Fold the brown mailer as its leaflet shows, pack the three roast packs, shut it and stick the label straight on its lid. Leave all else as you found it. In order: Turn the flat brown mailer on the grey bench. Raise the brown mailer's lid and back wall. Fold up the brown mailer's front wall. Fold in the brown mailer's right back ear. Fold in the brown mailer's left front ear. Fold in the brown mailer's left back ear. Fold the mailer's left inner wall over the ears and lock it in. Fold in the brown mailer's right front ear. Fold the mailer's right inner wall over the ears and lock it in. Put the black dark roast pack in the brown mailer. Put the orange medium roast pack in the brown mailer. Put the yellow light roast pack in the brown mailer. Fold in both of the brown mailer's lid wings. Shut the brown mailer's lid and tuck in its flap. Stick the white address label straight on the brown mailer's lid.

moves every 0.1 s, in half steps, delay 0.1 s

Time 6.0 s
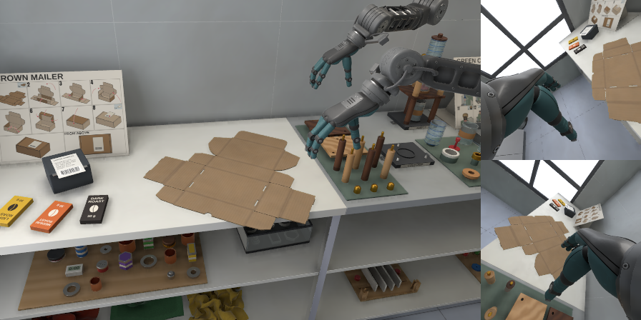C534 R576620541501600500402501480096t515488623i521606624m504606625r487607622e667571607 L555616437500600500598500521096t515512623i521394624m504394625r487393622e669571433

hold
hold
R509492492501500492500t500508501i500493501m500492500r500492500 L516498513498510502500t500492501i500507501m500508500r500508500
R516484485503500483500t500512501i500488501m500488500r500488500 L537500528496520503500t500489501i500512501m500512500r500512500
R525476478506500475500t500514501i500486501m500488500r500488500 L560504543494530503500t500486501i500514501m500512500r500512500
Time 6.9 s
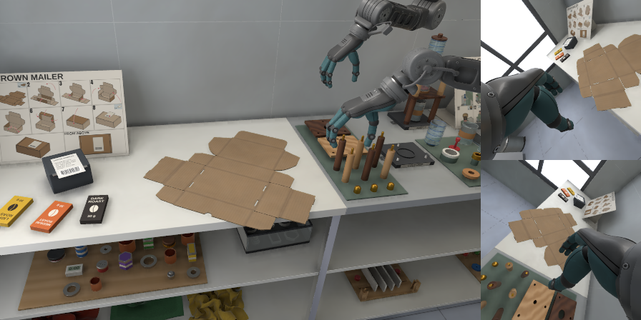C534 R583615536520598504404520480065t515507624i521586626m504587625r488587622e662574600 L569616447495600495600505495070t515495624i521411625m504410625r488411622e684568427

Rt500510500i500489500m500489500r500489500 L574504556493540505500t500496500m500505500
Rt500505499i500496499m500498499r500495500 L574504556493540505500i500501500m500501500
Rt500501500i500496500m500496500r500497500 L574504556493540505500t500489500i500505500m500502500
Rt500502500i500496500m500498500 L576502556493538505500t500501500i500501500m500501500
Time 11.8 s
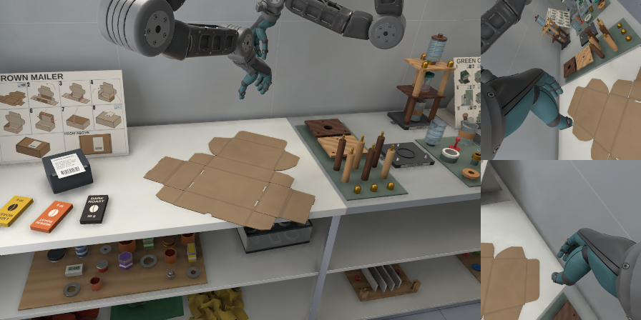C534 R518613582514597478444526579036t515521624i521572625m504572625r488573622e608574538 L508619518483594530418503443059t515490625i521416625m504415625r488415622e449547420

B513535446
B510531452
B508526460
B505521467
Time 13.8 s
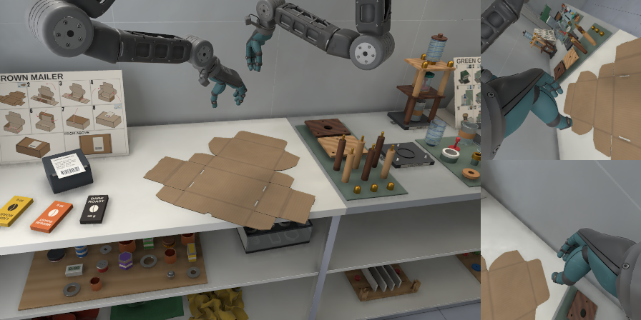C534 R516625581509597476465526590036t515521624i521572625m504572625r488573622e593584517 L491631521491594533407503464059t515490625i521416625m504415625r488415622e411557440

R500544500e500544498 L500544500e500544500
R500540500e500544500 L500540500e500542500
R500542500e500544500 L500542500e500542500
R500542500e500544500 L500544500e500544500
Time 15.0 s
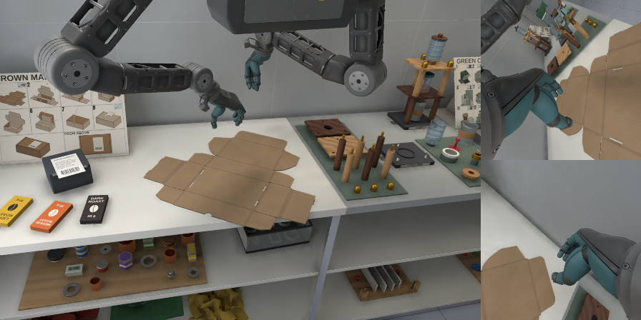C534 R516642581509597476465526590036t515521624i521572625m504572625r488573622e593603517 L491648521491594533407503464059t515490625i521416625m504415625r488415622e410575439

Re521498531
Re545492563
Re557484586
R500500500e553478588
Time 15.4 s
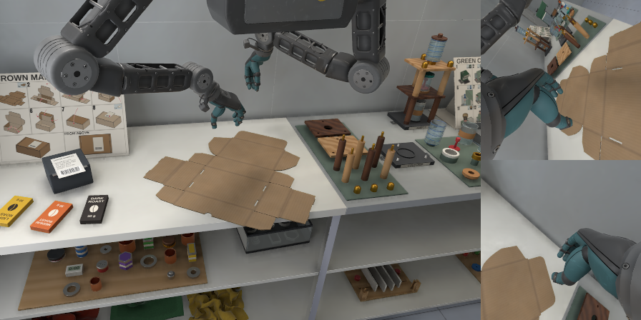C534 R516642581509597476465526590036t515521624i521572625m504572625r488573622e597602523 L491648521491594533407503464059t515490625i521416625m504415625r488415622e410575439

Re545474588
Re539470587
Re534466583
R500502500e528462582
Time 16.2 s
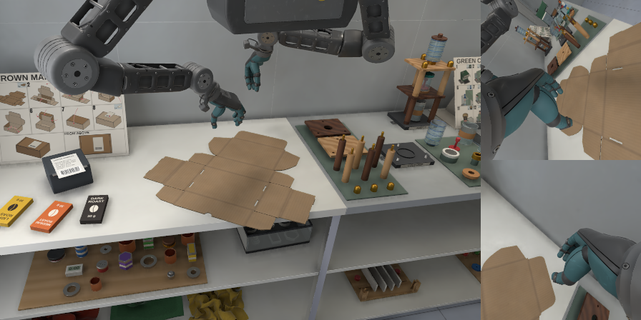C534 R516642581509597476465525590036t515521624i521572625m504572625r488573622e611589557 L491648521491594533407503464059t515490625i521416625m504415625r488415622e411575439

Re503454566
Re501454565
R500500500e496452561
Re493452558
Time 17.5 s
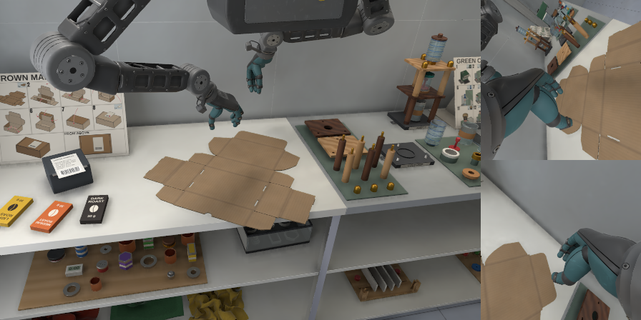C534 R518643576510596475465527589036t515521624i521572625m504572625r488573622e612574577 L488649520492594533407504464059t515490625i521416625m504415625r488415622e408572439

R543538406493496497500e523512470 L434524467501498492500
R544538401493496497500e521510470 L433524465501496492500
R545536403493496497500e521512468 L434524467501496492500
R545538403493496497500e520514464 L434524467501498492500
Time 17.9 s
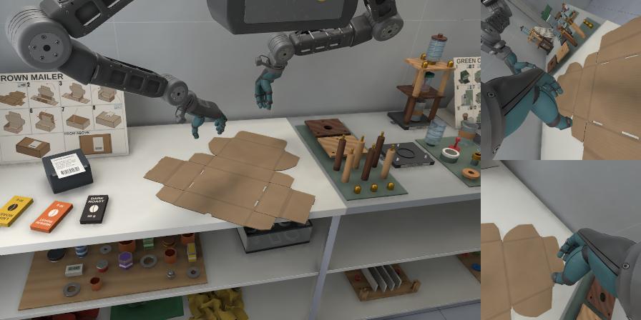C534 R527651557512595471463532587036t515521624i521572625m504572625r488573622e617576571 L476653513496594533408510462059t515490625i521416625m504415625r488415622e399560439

R545538403493496495500e518514464 L434524469499498492500
R545538405491496495500e516512465 L434524469499498492500
R545538405491498495500e514514465 L434524467499496492500
R547540403493498497500e512514463 L434524467501498492500
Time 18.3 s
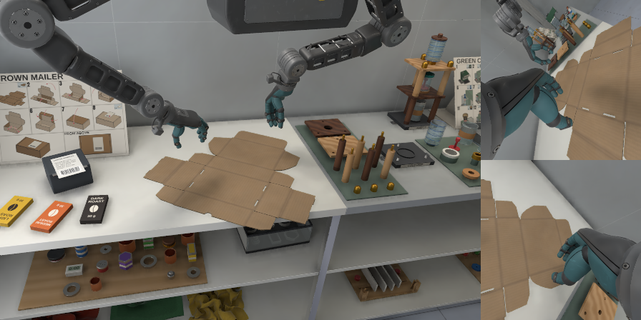C534 R537659535516593466461538584036t515521624i521572625m504572625r488573622e621579562 L461659505502594533410516460059t515490625i521416625m504415625r488415622e392549442

R545538403493496497500 L438530468500498490500
R545538403493496497500 L443540473500498490500
R545538405493496495500 L458554479
R545540403493496497500e502518463 L471564485500498498500
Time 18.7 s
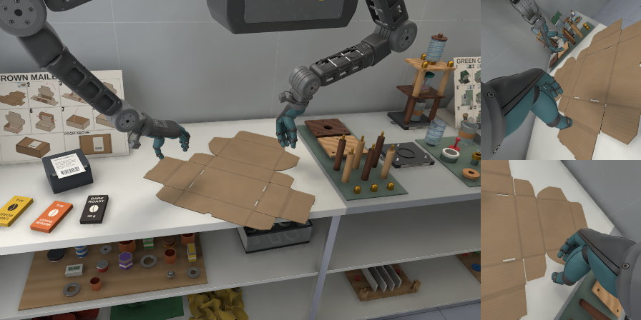C534 R545666518519591463460542582036t515521624i521572625m504572625r488573622e623582556 L450664500508594533411522459059t515490625i521416625m504415625r488415622e390547444

R540550414493496497500e495520468 L486572490
R534562427493498497500e491522469 L495574497
R521564456e484520476 L500562500
R507560483 L500546502
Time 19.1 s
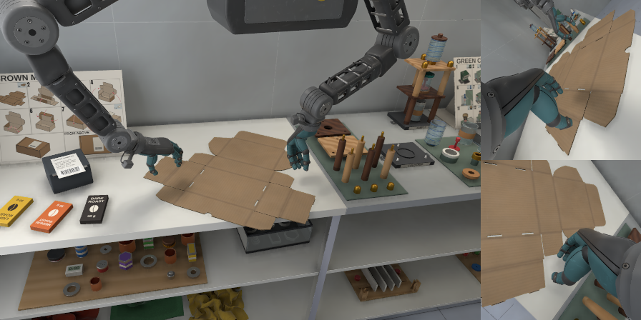C534 R554676500522589459459546579036t515521624i521572625m504572625r488573622e622586549 L446678498508594533412523458059t515490625i521416625m504415625r488415622e394558444

R498538502 L500526500
hold
hold
hold
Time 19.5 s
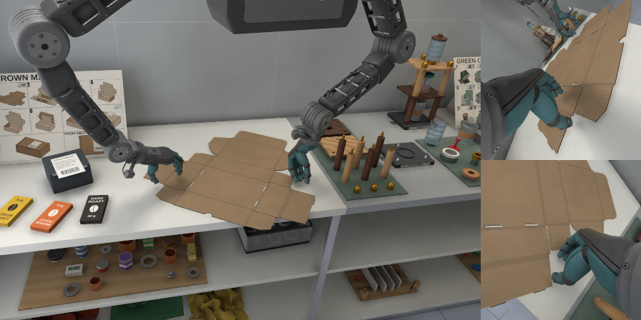C534 R555684498522588458459547578036t515521624i521572625m504572625r488573622e620588547 L446685498508594533412522458059t515490625i521416625m504415625r488415622e397563445

R500500500
hold
R500508498 L500508502
R500522498 L502524502
R498530498 L507532503
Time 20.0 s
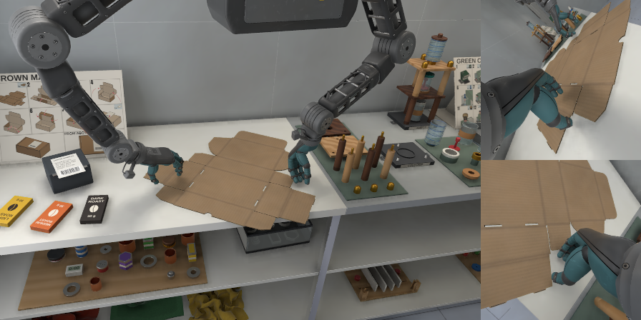C534 R555685498522588458459547578036t515521624i521572625m504572625r488573622e620588547 L446686498508594533412522458059t515490625i521416625m504415625r488415622e397563445

R498528498 L509526503
R491516497 L507518505
R491510495500498500500 L512516508
R490506500i501505502m500504502 L513516496t505501500
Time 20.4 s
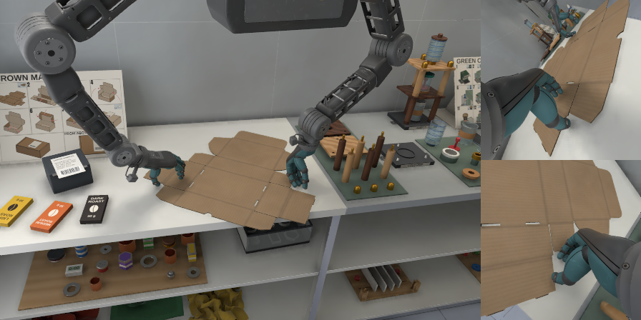C534 R553689497522588459459547579032t515521624i521568624m504569624r488573622e618590545 L447689498507594533412521458059t510490624i521416625m504415625r488415622e399566446

R494506511i501507502m500505502 L514514473t507501501
R496506525i501509502m500507502 L517512444t510501501
R496506539i500511502m500508503 L521510419t514502502
R497506545i500512502m500509503e498492527 L523508407t516503502
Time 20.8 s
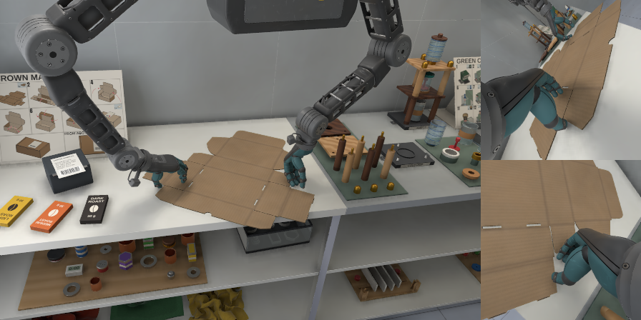C534 R552689500522588458459547578031t515521624i521566624m504568624r488572622e617590546 L450689492507594533411521458057t505488623i521416625m504415625r488415622e401567443

R494506548i500513502m500510503 L527508404t518504501
R490506546i500514502m500511503 L531510406t520505501
R485506545i501515502m499512503 L535510407t521506501
R481506544i501516502m499512503 L539510408t522506501
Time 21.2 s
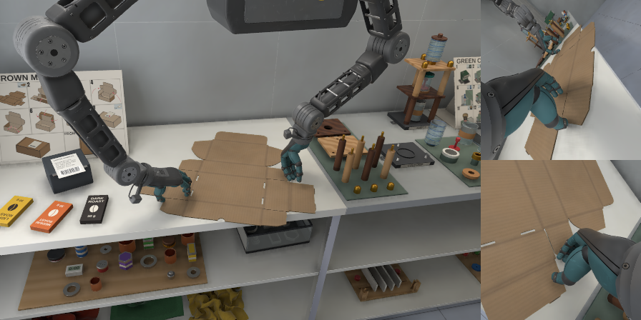C534 R549689509522588458459547578032t515521624i521567625m504569624r488573622e617589551 L456689473507594534411521459057t507487623i521416625m504415625r488415622e406564434

R477508542i501517501m499513503 L544510410t523507501
R472508539i501517501 L548510411t524507500
R469508536i501518501m500513503 L548510413t525506500
R469508532m500514503e474508516 L550512421t525506500
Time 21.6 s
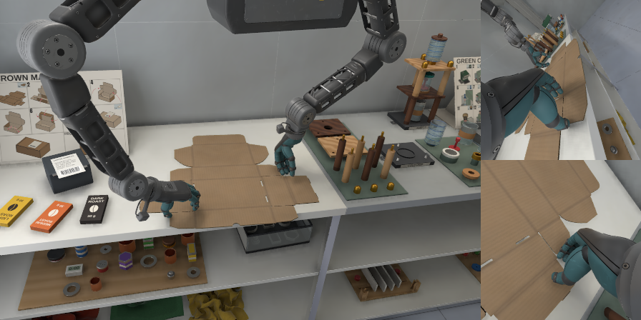C534 R544689515522588458459547578033t515521624i521569624m504570624r488573622e615589553 L463689459506594534411521459059t510490624i521416625m504415625r488415622e410563428

R472508527i501518502 L543512432t525505500
R479506522m500514503 L532510452
R492502515 L516504473t520503499
R496488515i501517501 L503484495t501500500
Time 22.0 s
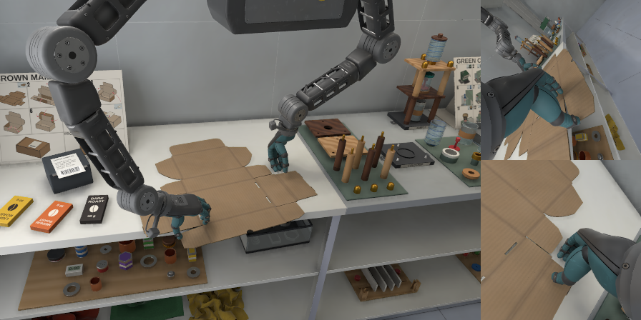C534 R540689518522588458459547578036t515521624i521572625m504573625r488573622e611590555 L471690447507594533412521458064t533495624i521416625m504415625r488415622e416564423

R493466517i500516501 L495462505t495498500
R479458530i500510500m499505501 L508460521502500502500t488498501
R452464553500502500500i499492500m500493499e479496530 L525474551506502511500t485497500
R432478578500504500500i500486499m500489498e458502538 L537494577509502517500t487498500
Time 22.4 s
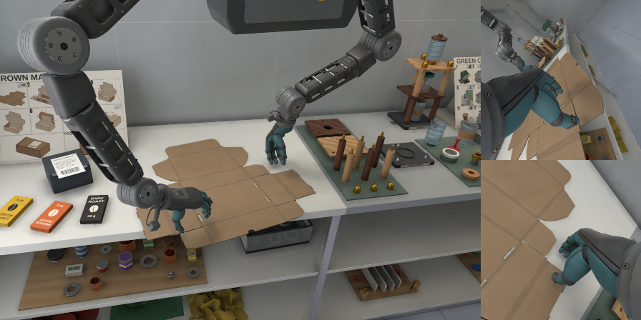C534 R537682523522588459459547578050t515521624i521588626m504584628r488573622e612589557 L472684449506594534412521458062t526493624i521416625m504415625r488415622e414560422

R423486588500504500500i500487499e449504537 L541504588510502521500t492498500
R425488584500504498500e449504533 L541508586510502521500
R424488582500504500500e446504531 L543508584507502519500
R423486584500504500500m500499500e444502530 L535508577507502517500
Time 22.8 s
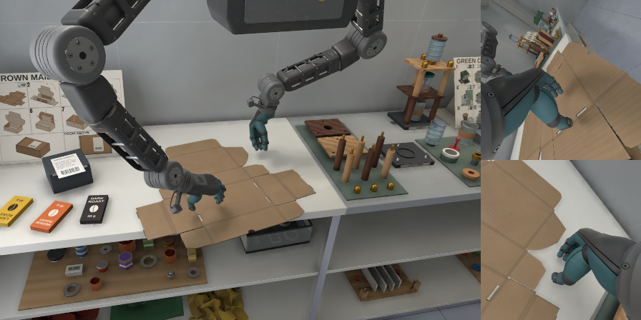C534 R522679540521588458462547579037t515521624i521573625m504573626r488573622e603589564 L480684466494592540409511461060t515491624i521416625m504415625r488415622e422562418

R423488584500504500500e442500528 L529506564506500513500
R424494582500504500500e439500524 L519504539506500509500
R428504577500504500500e437500521 L509502519
R443522560
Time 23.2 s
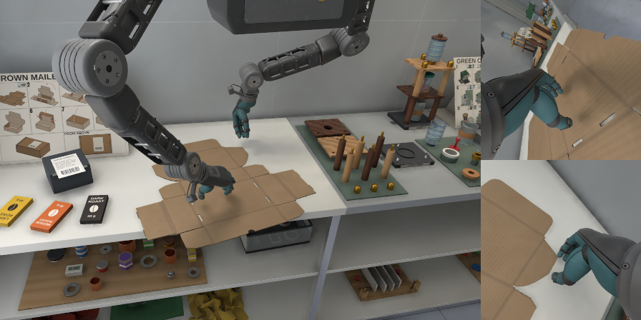C534 R506677557520588457464547580037t515521624i521573625m504572626r488573622e592589570 L485685478486589543408504462060t515491624i521416625m504415625r488415622e431567416

R471542531
R493544505
R504526497 L502500498
R500508500
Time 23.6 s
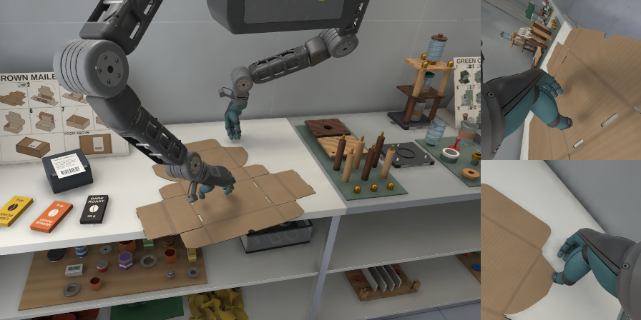C534 R500684562520588456465548580037t515521624i521573625m504572626r488573622e583591570 L485685478486589543408504462060t515491624i521416625m504415625r488415622e432567416

hold
hold
R482516487500498500500 L490518488500498500500
R466528477500496500500 L480532479500496500500
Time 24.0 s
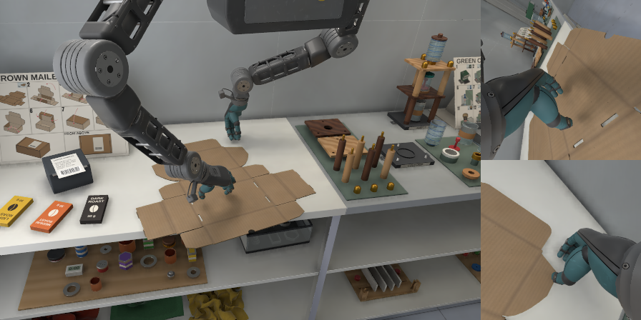C534 R500685562519588457464547581037t515521624i521573625m504572626r488573622e583591570 L485685478486589544408505462060t515491624i521416625m504415625r488415622e432567416

R469530475 L478536479
R490522488 L486528490500498500500
R506514497 L493526497
R507512495500498500500 L489532496
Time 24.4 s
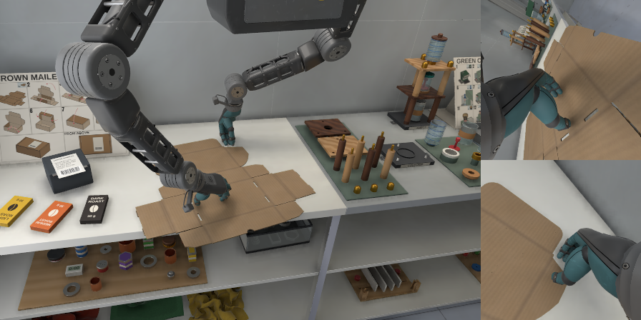C534 R495689559520588457463547580033t515521624i521569624m504569625r488573622e577593567 L482690475486589544409505460060t510490624i519416625m504415625r488415622e432569417

R507510495i500505501m500504501 L487532496t507501501
Rm500505501 Lt510502501i505501501
Ri500507502m500506502 Lt512503501
Ri500508502m500507502 Lt514504501i506503501
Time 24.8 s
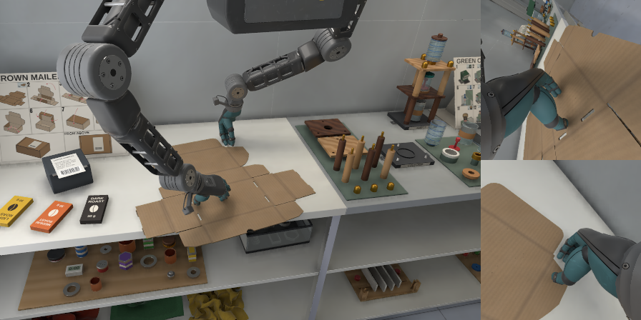C534 R495689559519589458462546580032t515521624i521568624m504569624r488573622e577593567 L481690474486588545409506459058t507488623i517414625m504415625r488415622e433569417

R509508492i500509502m501508502 Lt515504501i507503501
R514506489498502498500i500510502 Lt517505502i507504501
R520502485498504498500m500508502 Lt518505502
R521504482i501510502m500507502 Lt518505501i506505501
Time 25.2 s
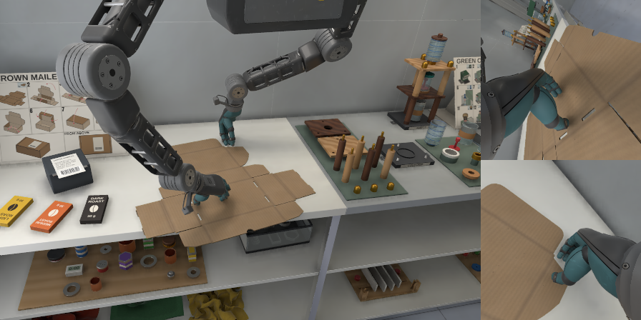C534 R495689559518589458462546581036t515521624i521571625m504572625r488573622e578593567 L481690475486588545409506459059t509488623i519414625m504415625r488415622e432569417

R521506480 Lt519506501i506505501
R518506485495500495500m500502501 Lt520506501i506505501
R516506487490500491500i500504501 Lt521506501i506505501
R511504494482500489500m500499500e488494510 Li506505501
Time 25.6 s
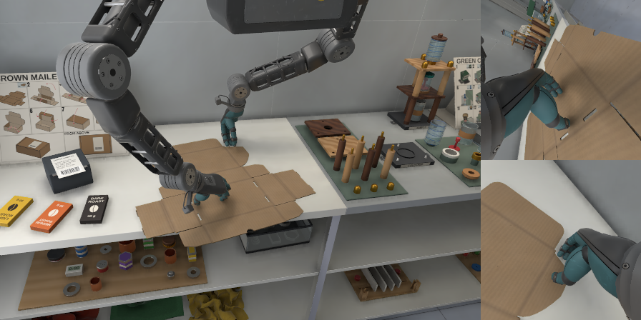C534 R497688557519588457463547580040t515521624i521575626m504577626r488573622e580594566 L481690475485588545409506459059t511489624i520415625m504415625r488415622e433569417

R508502499478500488500i500503500 Lt522506500i506505501
R507500505473500484500i500502500m499498500
R505496505469500483500m500497499 Lt522505500
R503488506469500485500i499500499m500497499 Lt523505499
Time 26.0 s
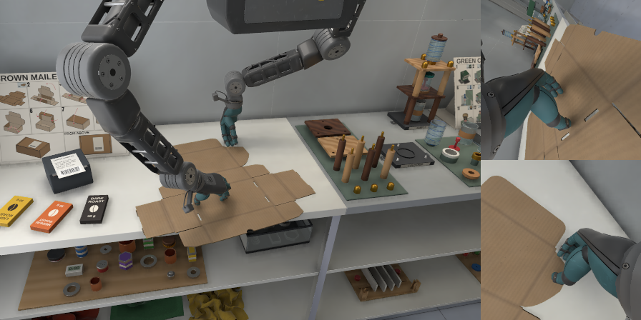C534 R497687557525579444468561572040t515521624i522576626m504575626r488573622e576593568 L481690475486588545409506459060t512490624i521416626m504415625r488415622e433569417

R503480504471500487500
R502466502476500490500i499497499 Lt523505499
R502458498483498493500i500494500 Lt524504499
R503470495491498495500i500493500 Li504504500
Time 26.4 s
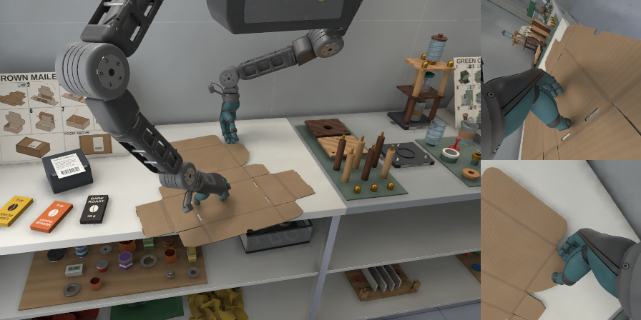C534 R498681557531565431473576560040t515521624i520579625m504573625r488573622e572591570 L481690476486588545409506460060t513491624i522416626m504415625r488415622e432569417

R503488495495500497500i501492499 Lt524504499
Ri501491499 Li503503500
Ri501492499
R501502496498500502500i500492499
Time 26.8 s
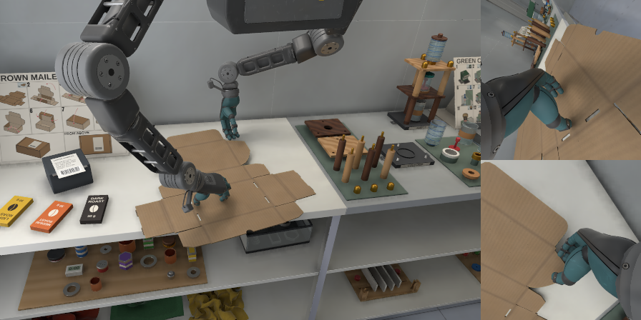C534 R498678557532563429475578558038t515521624i521575625m504573625r488573622e572590571 L481690476486588545408506460061t513492624i522417625m504415625r488415622e432569417

R508500497493498517500 Lt523502500i502502501
R512498498487496531500i500493499
R518500499482498539500e567498499 Lt523502500
R514502500482502539500
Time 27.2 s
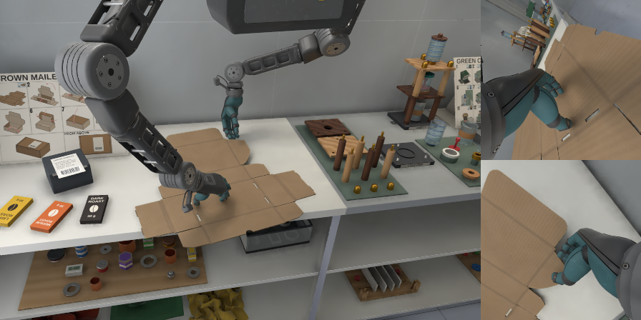C534 R499678558524563426463576553037t515521624i521572625m504573625r488573622e578590571 L481690475486588545408506460061t513492624i522417625m504415625r488415622e432569417

R514502498480508538500
R513502496477512534500 Lt523501500i502501502
R513504494477516530500i501496500
R511504494476522526500i501497500 L489536494t522501500i502500501
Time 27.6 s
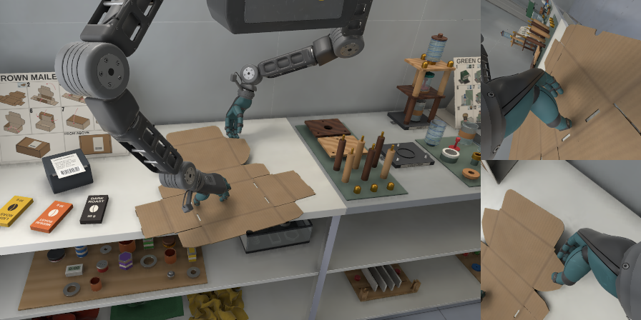C534 R500678558504556417447571546036t515521624i521570625m504573625r488573622e589591569 L481690475486588545408506460060t513492624i522417626m504415625r488415622e432569417

R509504490475526520500 Lt514502500i501500500
R509502490474528514500i501498500 Lt506497500i500502499m500502499
R506500497477530508500i500503500 Lt504492500i500505500m500503500
R504500501478532504500i499504500 Lt505493500i502505500
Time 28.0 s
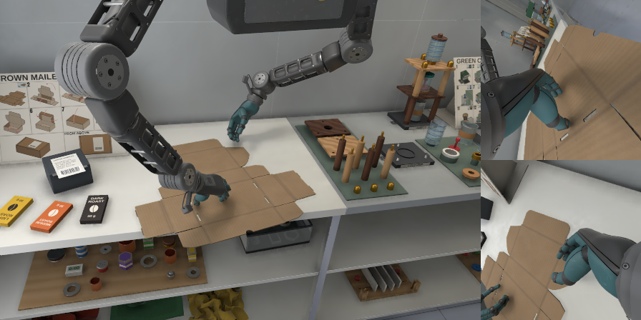C534 R501678556482541410446572544034t515521624i522568625m504573625r488573622e595593563 L481690474486589544408505460059t509490624i518415625m504416625r488415622e432569417

R504500499480534499500 Lt507495500i503505500m500501500
R504500501479536495500 L491530506496500503500t508497501i504504501
R503502504480540491500 Lt508499501i504504501m500499500
R499506504482546489500 Lt508500501
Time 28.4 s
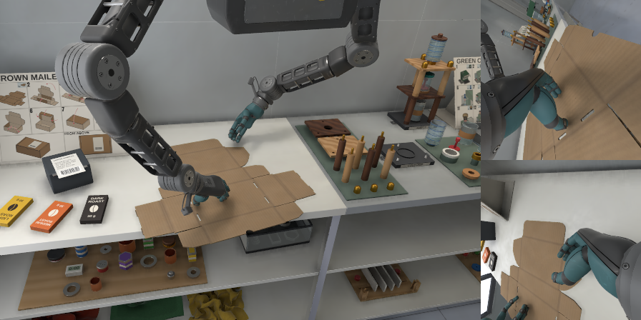C534 R501677556460528413458579544036t515521624i521572625m504573625r488573622e599594559 L481690474486589544409506459057t507488623i517414624m504418625r488415622e432569418

R493506507479546481500e515498491 Li504503501
R489504510476542476500 Lt508501501m500499500
R488504512473538472500
R489504506471534472500
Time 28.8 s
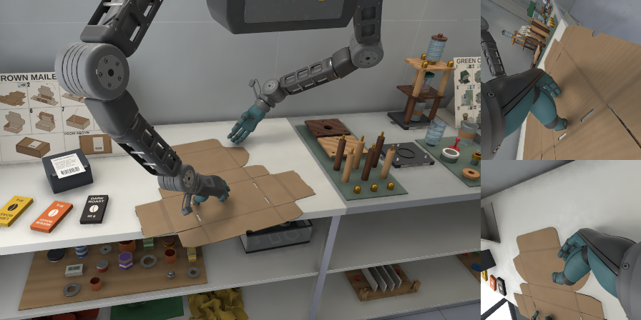C534 R498678558438522425483590540036t515521624i521572625m504573625r488573622e602594556 L481691474486589544409506459058t507488623i517414624m504417625r488415622e432569418

R488504502471532474500 Lt508501502
R490504500474528480500 Li504502501
R498504486482522491500 Lt508502501
R505502471490516502500
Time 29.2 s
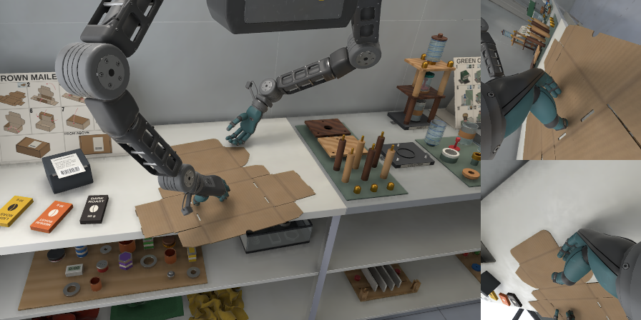C534 R495679558427519435505597523036t515521624i521572625m504573625r488573622e600594556 L481690474486589544409506459057t506488623i517414624m504416625r488415622e432569418

R514500453504510513500
R522496438518504523500
R531488418532498533500 L492528503
R532484412541494538500
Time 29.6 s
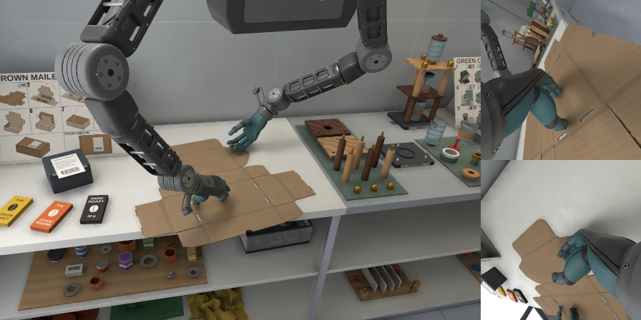C534 R498678547421514440495596529036t515521624i521572625m504573625r488573622e606595549 L481691474487589545409507460058t506488623i517414624m504416625r488415622e432569418

R522488439529496526500e538492459
R509496478512498512500e514496487
R501498504503500504500
R502500502500500500500
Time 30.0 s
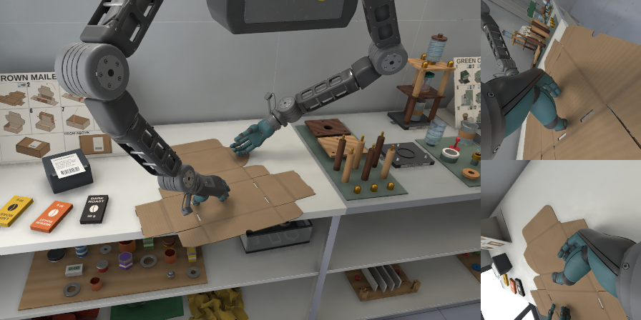C534 R501676537421512440480587544036t515521624i521572625m504573625r488573622e614593541 L481691474487589545409507459058t506488623i517414624m504416625r488415622e432569418

R502500500
hold
R501500504500498498500
R500498510505490493500
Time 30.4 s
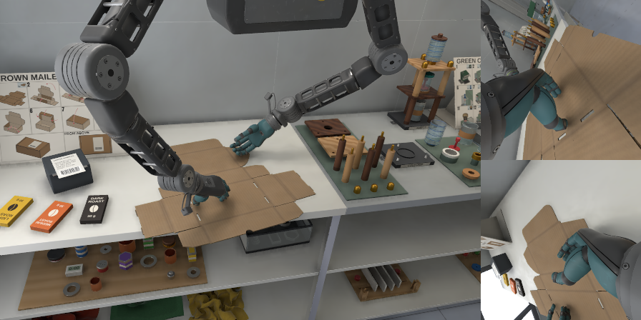C534 R501676537421512440481588544036t515521624i521572625m504573625r488573622e614593541 L481691474487588545409507460058t506488623i517414624m504416625r488415622e432569418

R497494519510480488500
R494490527513468484500
R495488531516460477500
R494488536518458475500
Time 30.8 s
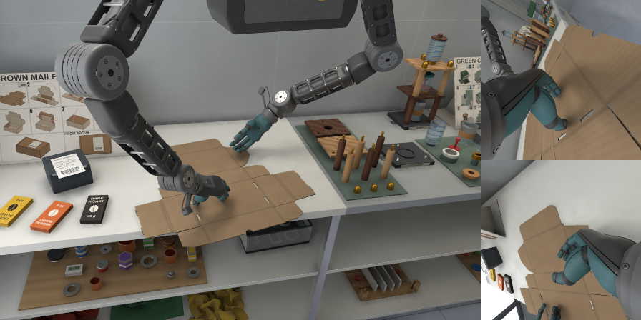C534 R501675539433523429481586547036t515521624i521572625m504573625r488573622e613593546 L481691474487588545409507459058t506488623i517414624m504416625r488415622e432569418

R492488536520456474500
R491490532518456475500
R489488532518456477500
R491490532518458475500
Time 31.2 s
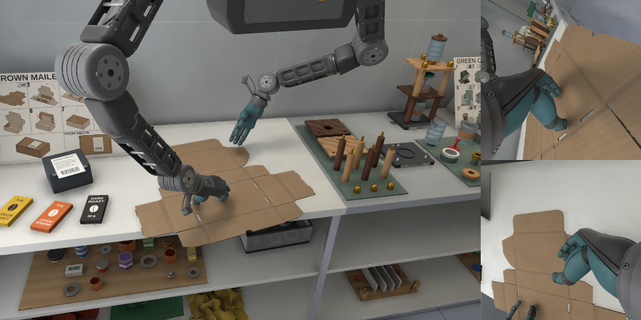C534 R500674545462543418481583552036t515521624i521572625m504573625r488573622e605592557 L481691474487588545409507460058t506488623i517414624m504416625r488415622e432569418

R491488532518456475500
R490490528518456475500
R490492528518456477500
R490496526518456477500
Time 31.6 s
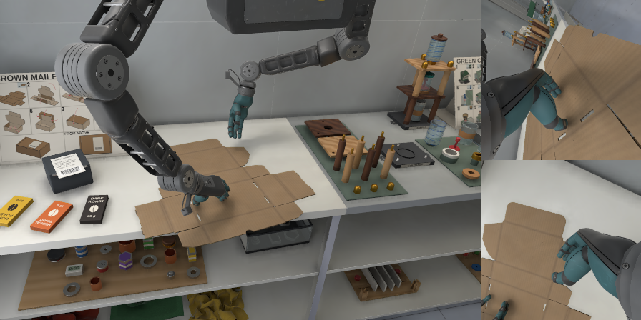C534 R499672551497557418479580556036t515521624i521572625m504573625r488573622e593591567 L481691474487588545409507460058t506488623i517414624m504416625r488415622e432569418

R490498524520458476500e426488533
R491504522526466484500e441488524
R493512521531476493500e466492514
R497528519539488506500
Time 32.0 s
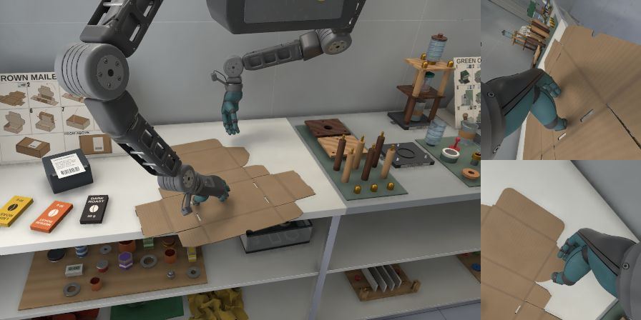C534 R498673556525567430473574562036t515521624i521572625m504573625r488573622e579589573 L481691474487588545409507460058t506488623i517414624m504416625r488415622e432569418

R494538515543496515500
R500538510539500518500
R499534506531500515500
R502544502518500509500
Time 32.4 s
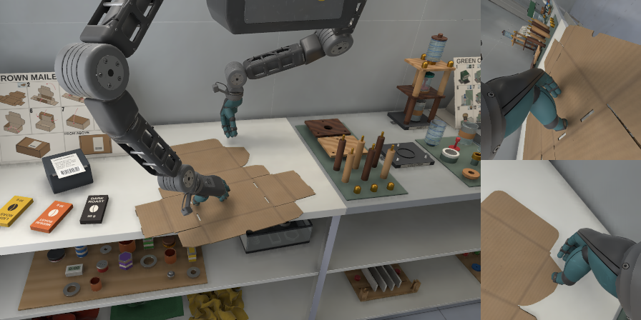C534 R497680559521585452466552578036t515521624i521572625m504573625r488573622e579590572 L481691474487588545409507460058t506488623i517414624m504416625r488415622e432570418

R504554499
R505546495
R503526495
R504512497
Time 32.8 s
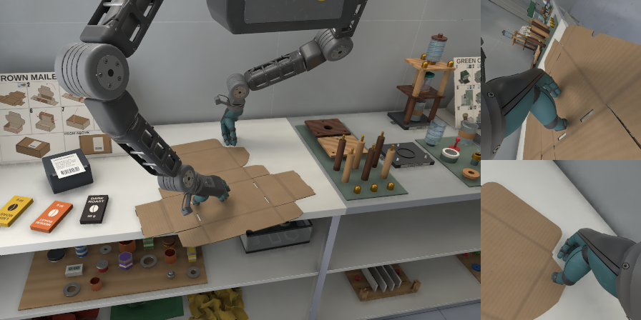C534 R497689559519588457464547581034t515521624i520569624m504571624r488573622e578593568 L481691474487589545409507460058t506488623i517414624m504416625r488415622e432569418

Ri501504501
Ri501506502m500504502
Ri501507502m500505502
R507508493i501508502m500506502
R510504488i501509502
R513500482i501510502m500507503e504498501
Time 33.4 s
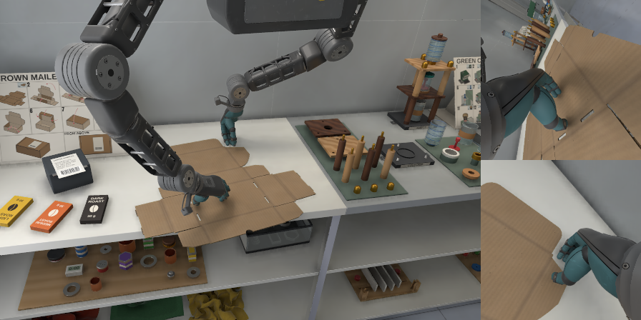C534 R497689559518589458464546581033t515521624i521568624m504569624r488573622e578593567 L481691474487588545409507460058t506488623i517414624m504416625r488415622e432569418

R514502477e506500501
R514504477i501507501
R513504482493500495500
R512504486489500494500m500501500
